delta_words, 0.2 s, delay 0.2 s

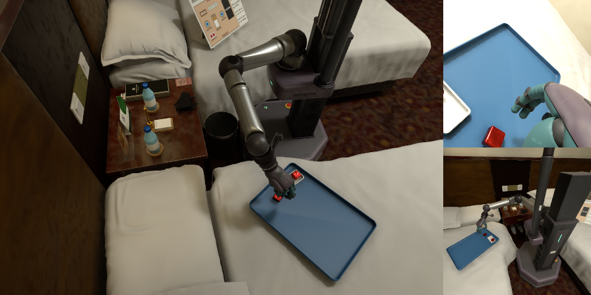R 215 938 492, 2 100 0, 77 -1 -63, 52, tips 15 13 124, 24 80 125, 6 81 125, -10 41 66, -21 39 59. Base. Camera 1546, -1 80 59, 100 1 0

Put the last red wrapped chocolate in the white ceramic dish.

R down 20 near 1 ccw 1 close 6t500504500i500495500m500495500r500500500l500500500
